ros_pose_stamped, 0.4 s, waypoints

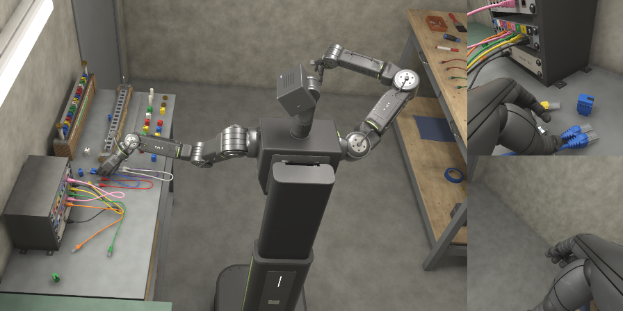R 545 -160 354, 0 0 -100, 100 0 0, 81, tips 13 -10 103, 18 89 104, 3 90 105, -11 90 102, -24 88 86. L 242 749 38, 20 56 -80, 93 -36 -3, 11, tips 13 -23 105, 13 -56 106, 6 -37 62, -8 -34 55, -18 -33 50. Base. Camera -1159 343 1588, 70 -7 -71, -2 -100 8
right_pose: {position: {x: 0.5449, y: -0.1595, z: 0.3535}, orientation: {x: -0.708, y: -0.707, z: 0.001, w: 0.000}}
right_gripper: {position: 0.0806}
right_thumb: {thumb_x: 0.0125, thumb_y: -0.0103, thumb_z: 0.1033}
right_index: {index_x: 0.0178, index_y: 0.0890, index_z: 0.1043}
right_middle: {middle_x: 0.0033, middle_y: 0.0896, middle_z: 0.1053}
right_ring: {ring_x: -0.0106, ring_y: 0.0899, ring_z: 0.1022}
right_little: {little_x: -0.0237, little_y: 0.0878, little_z: 0.0858}
left_pose: {position: {x: 0.2419, y: 0.7487, z: 0.0380}, orientation: {x: -0.787, y: -0.532, z: -0.250, w: 0.187}}
left_gripper: {position: 0.0109}
left_thumb: {thumb_x: 0.0125, thumb_y: -0.0227, thumb_z: 0.1047}
left_index: {index_x: 0.0125, index_y: -0.0555, index_z: 0.1057}
left_middle: {middle_x: 0.0057, middle_y: -0.0369, middle_z: 0.0616}
left_ring: {ring_x: -0.0080, ring_y: -0.0338, ring_z: 0.0551}
left_little: {little_x: -0.0178, little_y: -0.0329, little_z: 0.0497}
base: {forward: 0.0000, left: 0.0000, turn_left: 0.000}

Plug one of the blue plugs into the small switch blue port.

right_pose: {position: {x: 0.5446, y: -0.1588, z: 0.3537}, orientation: {x: -0.708, y: -0.706, z: 0.000, w: 0.000}}
left_pose: {position: {x: 0.2430, y: 0.7581, z: 0.0314}, orientation: {x: -0.794, y: -0.500, z: -0.189, w: 0.290}}
left_gripper: {position: 0.0107}
left_thumb: {thumb_x: 0.0129, thumb_y: -0.0224, thumb_z: 0.1046}
left_index: {index_x: 0.0124, index_y: -0.0555, index_z: 0.1057}
left_middle: {middle_x: 0.0056, middle_y: -0.0370, middle_z: 0.0618}
left_little: {little_x: -0.0176, little_y: -0.0329, little_z: 0.0497}
